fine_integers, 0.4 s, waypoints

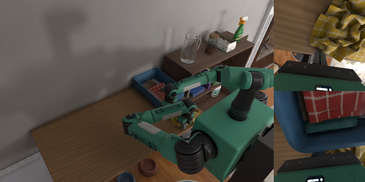R 518 -134 13, 0 -5 -100, 0 -100 5, 0. L 355 -123 13, 0 -6 -100, -1 -100 6, 1. Base. Camera -166 750 1158, 57 -49 -66, -63 -78 4
51768,-13382,1315,30931,71,26,0,35536,-12318,1315,30847,-123,-27,149,0,0,0

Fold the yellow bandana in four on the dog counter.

51758,-13449,1674,30903,-6,51,273,35545,-12275,938,30855,-121,-29,275,0,8,4
